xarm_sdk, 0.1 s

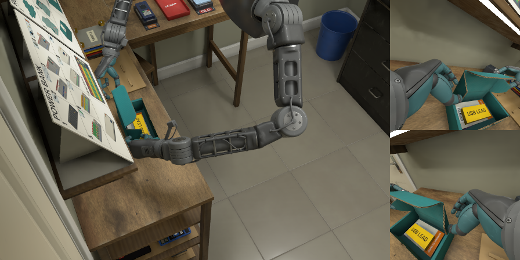R 582 19 914, -9 64 -76, 99 14 0, 28, tips 15 25 124, 23 68 125, 6 68 125, -10 40 66. L 575 253 916, -6 -82 -57, -100 9 -1, 29, tips 15 -24 124, 21 -68 125, 4 -68 125, -13 -68 122. Base. Camera 773 1122 2110, -26 -54 -80, -90 43 0
right.set_servo_cartesian([581.9, 19.4, 913.9, 179.8, -40.1, 98.2])
right.set_gripper_position(250)
right.move_thumb(15.0, 24.7, 124.0)
right.move_index(23.5, 68.2, 125.5)
right.move_middle(6.0, 67.8, 125.5)
right.move_ring(-9.9, 40.0, 65.5)
left.set_servo_cartesian([575.2, 252.7, 916.1, -178.7, -54.9, -96.0])
left.set_gripper_position(258)
left.move_thumb(14.7, -24.1, 124.3)
left.move_index(20.9, -68.0, 125.2)
left.move_middle(3.6, -68.5, 125.2)
left.move_ring(-13.0, -68.5, 121.8)
base.move(0.0, 0.0, 0.0)

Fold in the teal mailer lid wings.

right.set_servo_cartesian([578.4, 45.7, 912.9, 179.3, -40.1, 99.5])
right.set_gripper_position(201)
right.move_thumb(15.0, 28.7, 123.0)
right.move_index(23.5, 65.2, 124.5)
right.move_middle(6.0, 65.8, 124.4)
right.move_ring(-9.9, 40.0, 65.6)
left.set_servo_cartesian([574.1, 226.3, 915.0, -179.1, -54.5, -96.7])
left.set_gripper_position(215)
left.move_thumb(15.7, -29.1, 123.3)
left.move_index(20.9, -66.0, 125.2)
left.move_middle(3.6, -67.5, 125.2)
left.move_ring(-13.0, -63.5, 121.8)
base.move(0.2, -0.2, 0.0)
